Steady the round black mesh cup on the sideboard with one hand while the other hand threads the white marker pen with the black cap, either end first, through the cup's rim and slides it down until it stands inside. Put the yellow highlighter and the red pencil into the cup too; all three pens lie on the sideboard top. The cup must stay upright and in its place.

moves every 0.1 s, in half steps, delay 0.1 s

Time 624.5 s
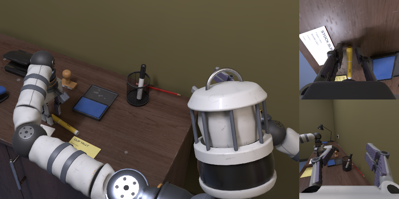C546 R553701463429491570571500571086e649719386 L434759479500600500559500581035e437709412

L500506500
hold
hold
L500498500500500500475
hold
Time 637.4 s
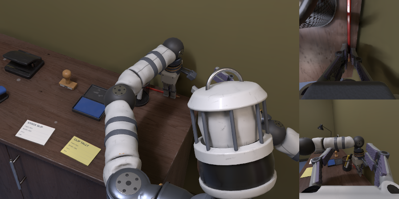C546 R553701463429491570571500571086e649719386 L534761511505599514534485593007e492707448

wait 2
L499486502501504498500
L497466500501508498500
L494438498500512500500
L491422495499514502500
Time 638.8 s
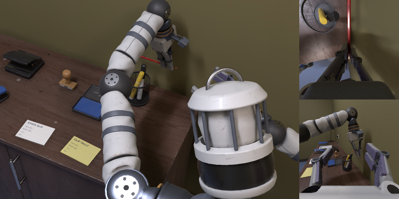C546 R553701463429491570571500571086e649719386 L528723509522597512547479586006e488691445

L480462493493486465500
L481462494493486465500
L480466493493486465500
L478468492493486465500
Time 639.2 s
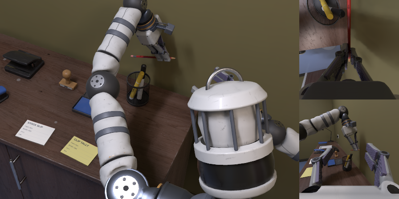C546 R553701463429491570571500571086e649719386 L524714508545589510532473591006e480691443

L477472490493488465500e452524488
L475476489493488465500
L474480488493486465500
L471482485492486464500
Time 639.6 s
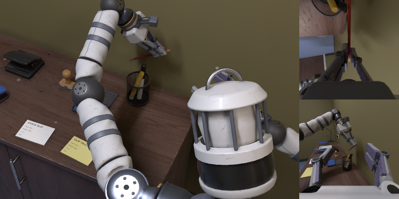C546 R553701463429491570571500571086e649719386 L519708506564576512516471594006e470695440

L469486484492486464500
L469490484493488465500
L469490481493488465500
L470492482493488465500
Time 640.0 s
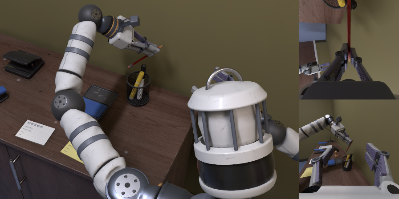C546 R553701463429491570571500571086e649719386 L513705503580558516499474597006e457701434

L473492485493486465500
L478494489493486465500
L481496491493488465500
L484498494493488465500
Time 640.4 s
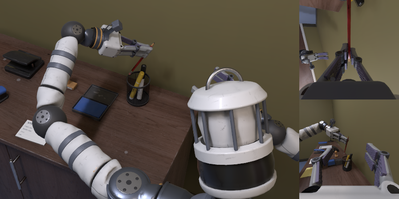C546 R553701463429491570571500571086e649719386 L508703500590537523483481597006e446707424

L487500497494488468500
L489500498495488472500
L491498498496492478500
L493498499498494485500
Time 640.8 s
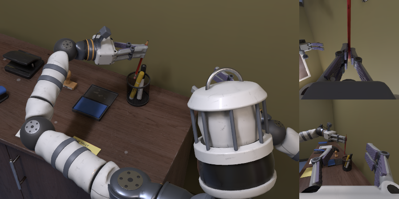C546 R553701463429491570571500571086e649719386 L505703499594517530472490595006e440709417

hold
L498502499500500497500
hold
L500500500
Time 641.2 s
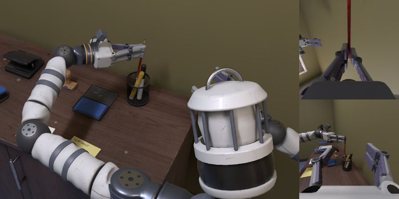C546 R553701463429491570571500571086e649719386 L504702498594511532469493595006e438709414

L500502500
L499518502
L497538503497500500500
L495554503
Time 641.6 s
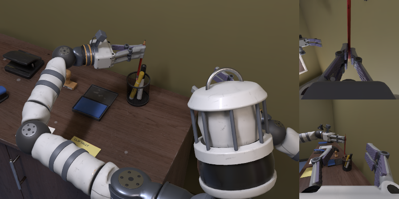C546 R553701463429491570571500571086e649719386 L504704498594511532469493595006e438709414

L492562503
L490568502
L492568501
L494560500
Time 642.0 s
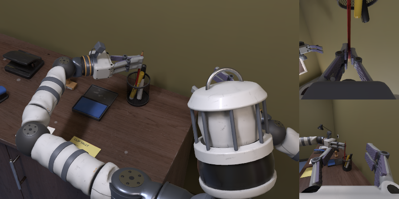C546 R553701463429491570571500571086e649719386 L502716499594510532469495595006e438710414

L496548502
L496536502
L497528500
L497522500
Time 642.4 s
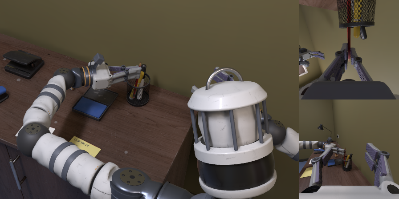C546 R553701463429491570571500571086e649719386 L501727499594511532469495595006e439712415

L497518500
L500510500
hold
L500500500
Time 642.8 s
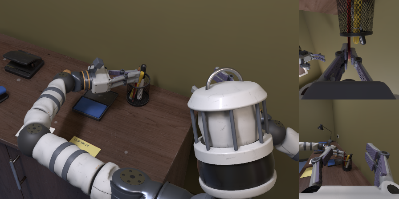C546 R553701463429491570571500571086e649719386 L501730499594511532469495595006e439712415

hold
L500500500500500500514
hold
hold
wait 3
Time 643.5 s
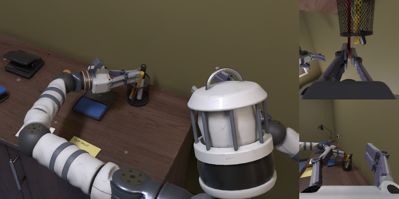C546 R553701463429491570571500571086e649719386 L501730499594511532469495595012e439712415

hold
hold
hold
hold
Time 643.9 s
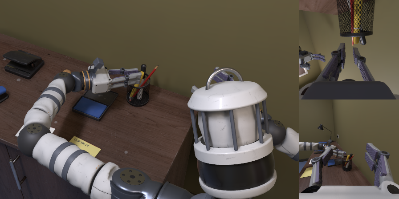C546 R553701463429491570571500571086e649719386 L501730499594511532469495595021e439712415

L487494497
L471486491
L457474486
L449466482
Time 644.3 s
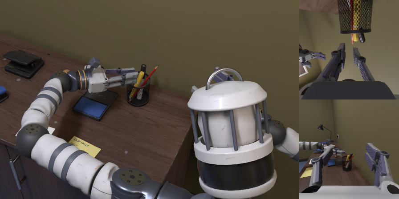C546 R553701463429491570571500571086e649719386 L497728498594511532469495595021e438712414

L441456480
L435448478
L441450480
L452458482
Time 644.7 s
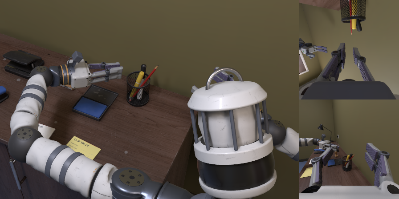C546 R553701463429491570571500571086e649719386 L484719494594511532468495595021e435709409

L464468487
L474478490
L487488497
hold
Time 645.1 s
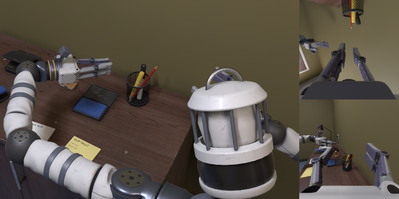C546 R553701463429491570571500571086e649719386 L477713491594511532469495595021e434708406

L500500500
hold
hold
hold
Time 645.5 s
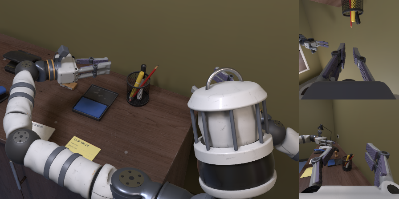C546 R553701463429491570571500571086e649719386 L477713491594511532469495595021e434708406

hold
hold
hold
hold
